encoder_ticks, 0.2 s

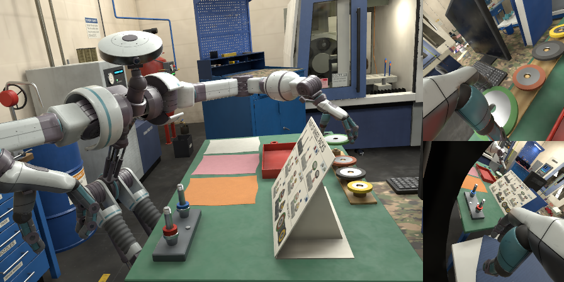R joints -12 94 55 80 127 -93 -73, 583 -655 227, 0 -1 -100, 32 95 -1, 58, tips 21 18 154, 30 97 155, 6 97 155. L joints 111 75 -79 99 70 -59 31, 774 499 90, 0 0 -100, -100 -3 0, 117, tips 22 13 152, 30 -125 155, 5 -122 155. Torso joints 383. Base. Camera 1184 -946 546, -57 77 -28, 82 57 -11
1908,3121,2675,2960,3491,995,1213,58,21,18,154,30,97,155,6,97,155,3313,2900,1144,3178,2840,1382,2398,117,22,13,152,30,-125,155,5,-122,155,383,0,0,2048

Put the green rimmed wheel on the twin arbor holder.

1908,3119,2675,2961,3491,994,1213,59,22,18,154,30,97,155,6,97,155,3319,2912,1151,3207,2844,1367,2403,102,22,-15,157,29,-111,158,6,-107,154,383,0,0,2048
